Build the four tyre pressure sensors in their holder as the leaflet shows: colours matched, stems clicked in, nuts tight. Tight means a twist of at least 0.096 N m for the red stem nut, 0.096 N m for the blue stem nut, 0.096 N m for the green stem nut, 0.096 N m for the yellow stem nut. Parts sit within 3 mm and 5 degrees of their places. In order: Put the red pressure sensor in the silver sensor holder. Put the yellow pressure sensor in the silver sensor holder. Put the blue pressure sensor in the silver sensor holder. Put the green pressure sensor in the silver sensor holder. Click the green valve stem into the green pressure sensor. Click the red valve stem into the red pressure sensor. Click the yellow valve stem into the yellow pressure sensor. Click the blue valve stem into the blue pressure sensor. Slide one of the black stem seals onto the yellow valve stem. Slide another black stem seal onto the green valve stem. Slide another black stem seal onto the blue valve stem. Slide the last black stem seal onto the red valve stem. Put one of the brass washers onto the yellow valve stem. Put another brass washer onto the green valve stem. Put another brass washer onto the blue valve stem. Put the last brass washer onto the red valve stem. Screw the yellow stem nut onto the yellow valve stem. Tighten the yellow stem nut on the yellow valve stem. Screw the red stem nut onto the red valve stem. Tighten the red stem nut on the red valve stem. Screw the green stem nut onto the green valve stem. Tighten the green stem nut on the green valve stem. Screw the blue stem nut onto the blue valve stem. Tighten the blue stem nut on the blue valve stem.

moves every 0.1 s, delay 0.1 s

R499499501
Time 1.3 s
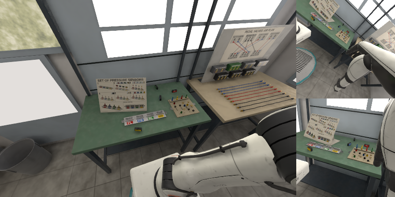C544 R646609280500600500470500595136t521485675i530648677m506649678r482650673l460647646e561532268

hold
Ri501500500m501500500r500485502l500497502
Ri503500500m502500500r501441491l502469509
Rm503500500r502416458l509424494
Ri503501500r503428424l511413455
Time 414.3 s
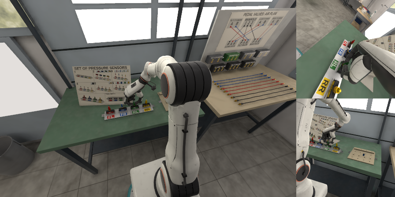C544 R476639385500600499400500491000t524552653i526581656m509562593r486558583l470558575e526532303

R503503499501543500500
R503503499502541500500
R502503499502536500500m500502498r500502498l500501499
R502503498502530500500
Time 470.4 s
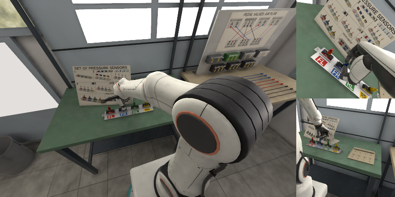C544 R456638380501600500453501588007t525546654i525587657m509562605r486558593l470556584e528527278

R501500501500485501500
R501499501500485501500
R501499501500485501500
R500499500500485501500
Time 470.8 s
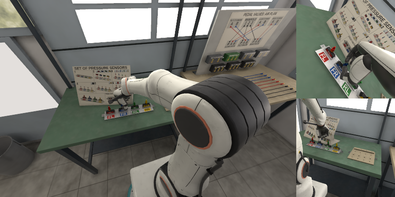C544 R456638380501600500433500574007t525546654i525587657m509562605r486558593l470556584e527527279

R500499500499485501500
R500499500499483501500
R500500500499479501500
R500500500500476501500
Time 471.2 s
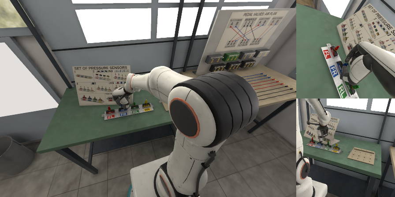C544 R456638380501600500416501554007t525546654i525587657m509562605r486558593l470556584e526527284

R500499501500476501500
R500499500499473501500
R500500499499466500500
R500500499499460500500
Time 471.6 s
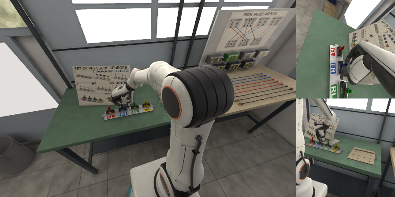C544 R455638380500600501401500512007t525546654i525587657m509562605r486558593l470556584e523529294

R500500500498455500500
R499501499498451500500
R499501499498457499500
R500500498498467499500
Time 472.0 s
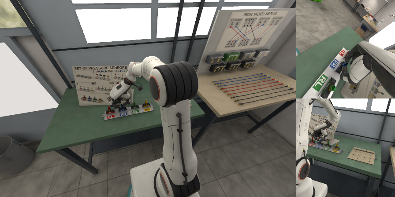C544 R454638380499600502415500447007t525546654i525587657m509562605r486558593l470556584e516537311

R501500498498480499500
hold
R501500500498499499500
hold
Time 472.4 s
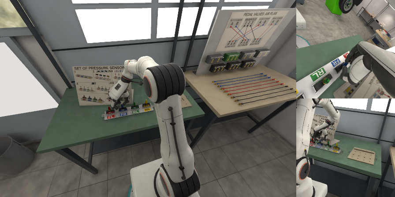C544 R455638379500600500426500433007t525546654i525587657m509562605r486558593l470556584e513540316

hold
hold
R501499499
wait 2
R501499499500495500500
R501499498500491500500t500503501i500497500
